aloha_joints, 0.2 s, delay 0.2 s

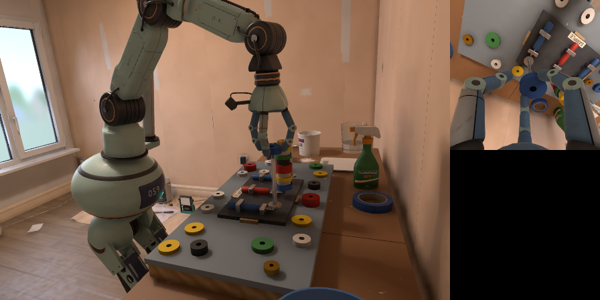R joints 14 28 81 3 63 -105, 529 -130 1012, 0 1 -100, 0 100 1, 50, tips 0 -32 147, 29 16 147, -29 16 147. Torso joints 263. Base. Camera 713 -818 1196, -39 88 -25, 92 38 -8
[0.244, 0.482, 1.422, 0.048, 1.100, -1.833, 0.35, 0.000, -0.032, 0.147, 0.029, 0.016, 0.147, -0.029, 0.016, 0.147, 0.263, 0.000, 0.000, 0.000]

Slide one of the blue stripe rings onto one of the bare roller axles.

[0.307, 0.567, 1.443, 0.222, 1.045, -1.992, 0.25, 0.000, -0.032, 0.147, 0.022, 0.015, 0.145, -0.022, 0.016, 0.145, 0.263, 0.000, 0.000, 0.000]
